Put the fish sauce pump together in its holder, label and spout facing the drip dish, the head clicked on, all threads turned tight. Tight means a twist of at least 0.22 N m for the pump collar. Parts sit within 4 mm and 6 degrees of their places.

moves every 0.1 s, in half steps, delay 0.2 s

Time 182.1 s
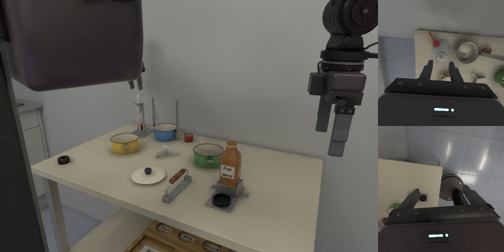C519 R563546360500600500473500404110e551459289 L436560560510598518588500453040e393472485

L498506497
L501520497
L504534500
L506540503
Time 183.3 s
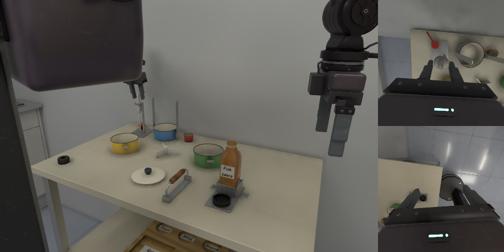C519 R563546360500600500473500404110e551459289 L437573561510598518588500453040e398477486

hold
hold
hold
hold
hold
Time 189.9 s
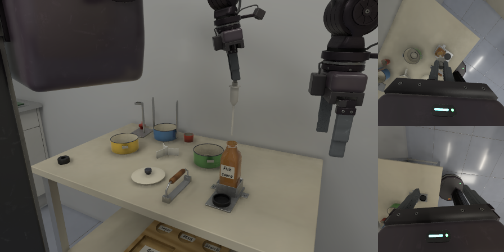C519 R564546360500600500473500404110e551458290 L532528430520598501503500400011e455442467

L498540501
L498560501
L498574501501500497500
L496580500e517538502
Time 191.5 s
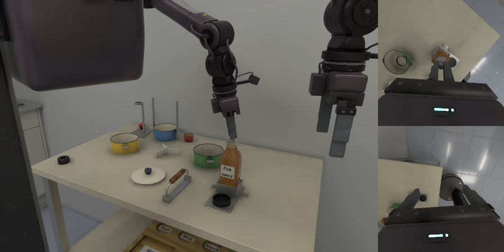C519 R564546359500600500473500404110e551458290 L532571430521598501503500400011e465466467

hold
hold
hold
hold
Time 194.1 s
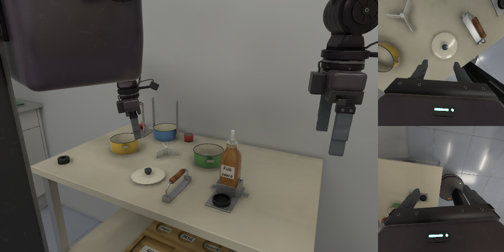C519 R563546360500600500473500404110e551458290 L452581456511599500528497404066e387476483

L396528532499490503500
L399528533499490503500
L398526531499490505500
L398526531499490505500
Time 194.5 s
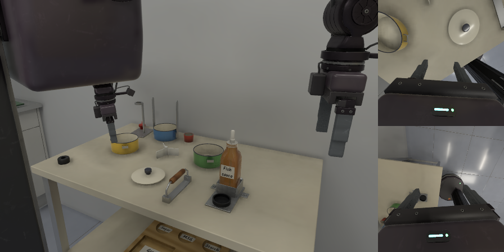C519 R563546360500600500473500404110e551458290 L429587464508600500536497407066e363475469

L399528533500490504500
L399528533500490504500
L396528532500490504500
L396526532500490504500
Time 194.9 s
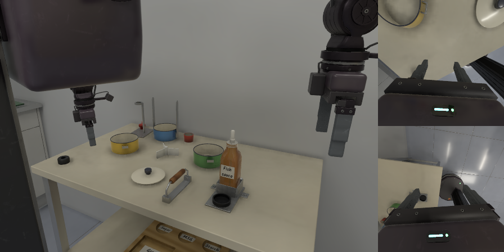C519 R563546360500600500473500404110e551458290 L406593471504600500543498410066e352472457

L398526531500490504500
L404526530499490503500
L423520524501492502500
L447512517501496502500
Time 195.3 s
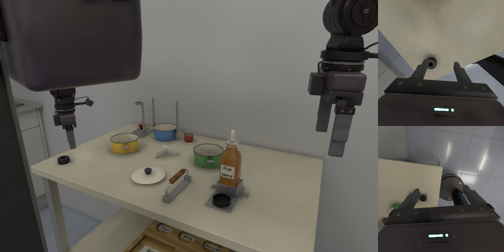C519 R563546360500600500473500404110e551458290 L384600479501600500550499413066e349469452

L472506507501498502500
hold
hold
hold
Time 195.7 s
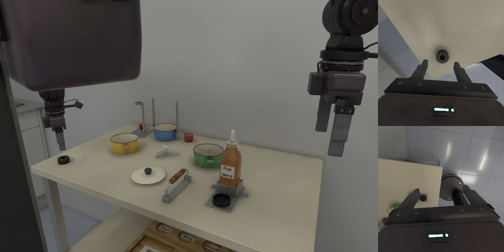C519 R563546360500600500473500404110e551458290 L374602482500600500552500415066e349468452

hold
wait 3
L501498497
L502500496
L502500496
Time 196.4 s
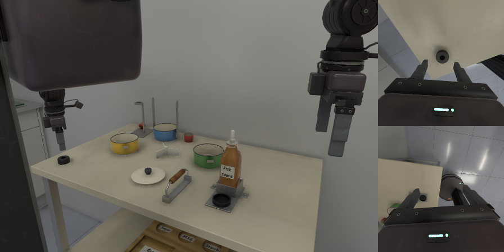C519 R563546360500600500473500404110e551458290 L374602482500600500552500415066e349468452

hold
hold
L499518494
L499540491e529510541
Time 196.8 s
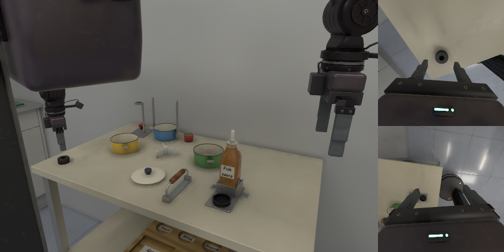C519 R563546360500600500473500404110e551458290 L375602482500600500552500415066e349468452

L500552493e543518558
L501556497e549526560
L501548497
L498534497
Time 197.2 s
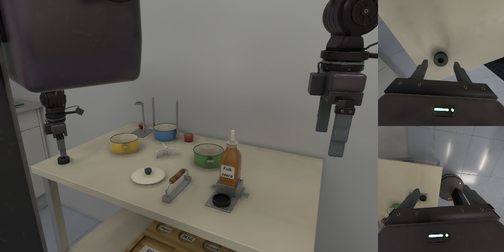C519 R563546360500600500473500404110e551458290 L375610481500600500552500415066e355471460

L498516497
hold
hold
L499498498500500500472
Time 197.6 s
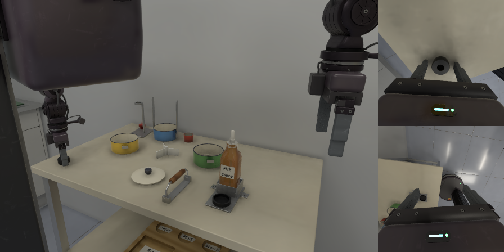C519 R563546360500600500473500404110e551458290 L375618481500600500552500415066e361475467

hold
hold
L502498499
hold
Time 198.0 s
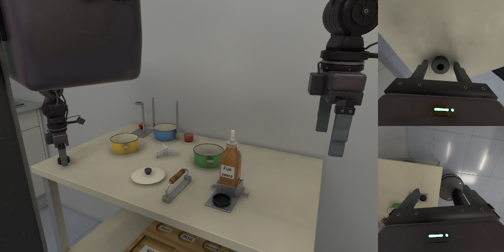C519 R563546360500600500473500404110e551458290 L374618481500600500553500415065e361475467

hold
hold
L499498498500500500493
L499500498500500500504
hold
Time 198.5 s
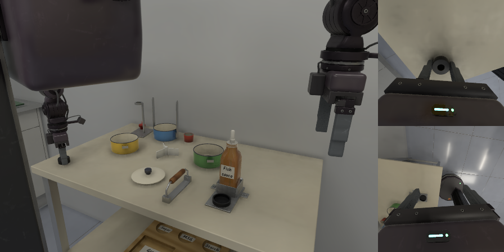C519 R563546360500600500473500404110e551458290 L375618481500600500553500415043e361475467

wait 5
L498478497
Re500498500 L502458496e475470477
L521448492e479466475
L542448485
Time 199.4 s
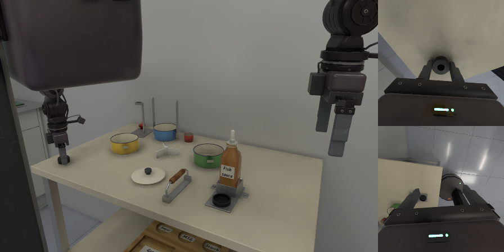C519 R563546360500600500473500404110e551458290 L375616481500600500552500415043e360474466

L570454478
L588462472
L596466470
L598466469
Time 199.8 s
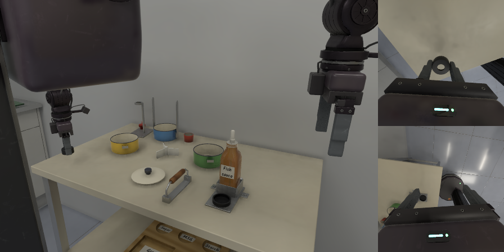C519 R563546360500600500473500404110e551458290 L384606478500600500552500415043e356468461

L596466470
L596464470
L595464468
L596466470
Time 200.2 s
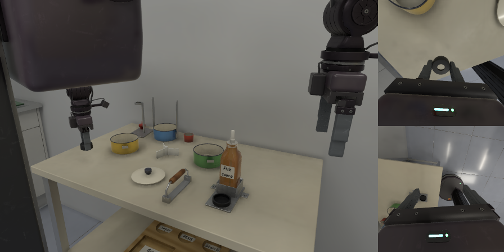C519 R564546360500600500473500404110e551458290 L405598472500600500553500415043e358470464

L596466470
L596464470
L596464470e577530550
L596464470e591526549
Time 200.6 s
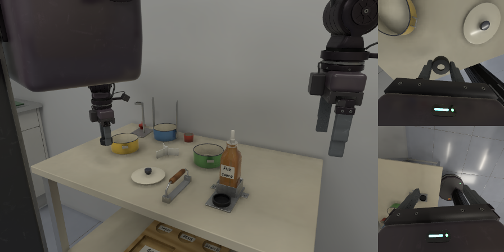C519 R563546360500600500473500404110e551458290 L427590465500600500552500415043e366477471

L594464471e600522544
L593466469e604520537
L594466471e609514529
L595466468e613508523
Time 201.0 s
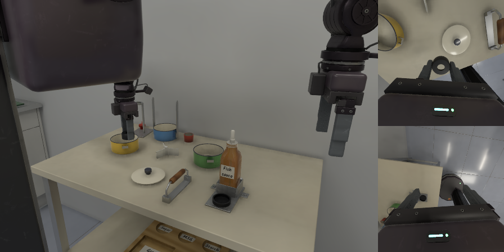C519 R564546360500600500473500404110e551458290 L449582459500600500552500415043e385483482

L595464468e617490515
L593464469e621462509
L594464471e619454498
L594464471e615452487
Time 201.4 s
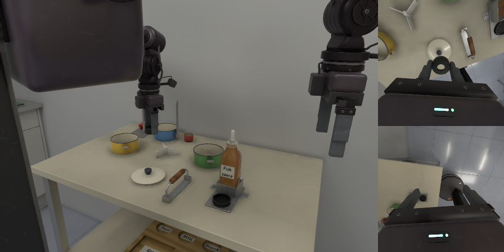C519 R564546360500600500473500404110e551458290 L470575452500600500553500415043e410483487

L593464469e605460478
L593464469e598460469
L594464471e592458463
L592464472e589456453
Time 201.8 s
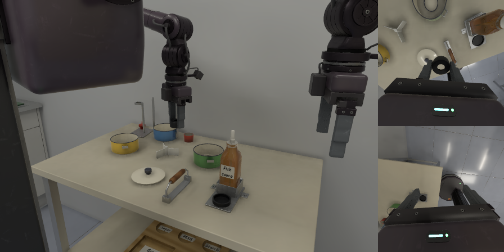C519 R564546359500600500473500404110e551459289 L492567446500600500553500415043e435473485

L592464472e580468451
L592466472e576484447
L592472472e573490442
L590478471e570494437
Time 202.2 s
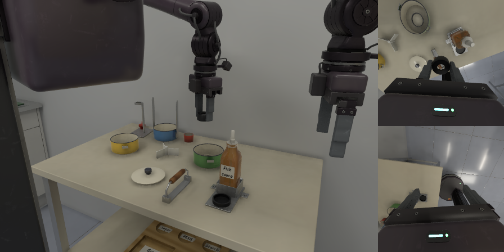C519 R564546359500600500473500404110e551458290 L514559440500600500553500415043e454464475

L570492478
L547508485
L520526495
L501534502
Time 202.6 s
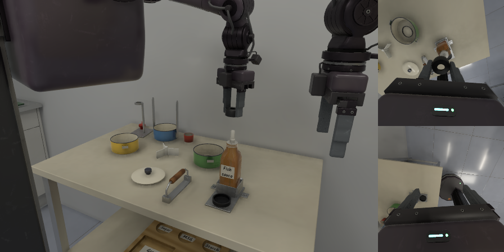C519 R564546359500600500473500404110e551458290 L532555434500600500553500415043e469463462

L494524501
hold
hold
hold
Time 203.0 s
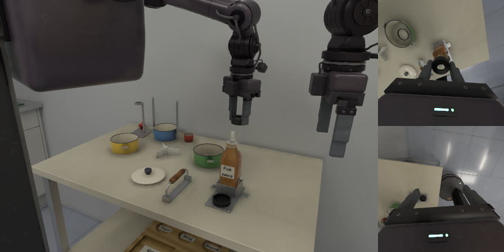C519 R564546360500600500473500404110e551458290 L536561433500600500552500415043e471467460

hold
hold
L495498503
L493498504
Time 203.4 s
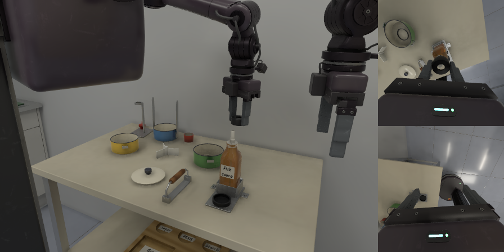C519 R564546359500600500473500404110e551458290 L536561433500600500552500415043e471467460

hold
hold
hold
hold
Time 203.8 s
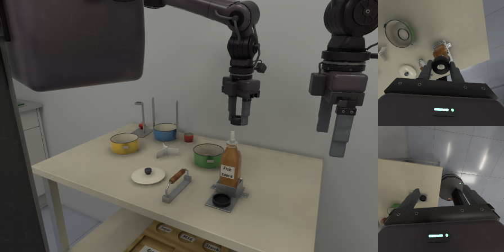C519 R564546360500600500473500404110e551458290 L536561433500600500552500415043e471467460

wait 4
L487506494
L479516487
L477522488
L481526490
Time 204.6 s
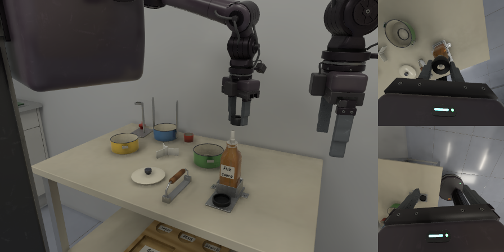C519 R564546359500600500473500404110e551458290 L535562433500600500553500415043e471467460

L487532494
L495534499
L498532501
L497532499e510512490
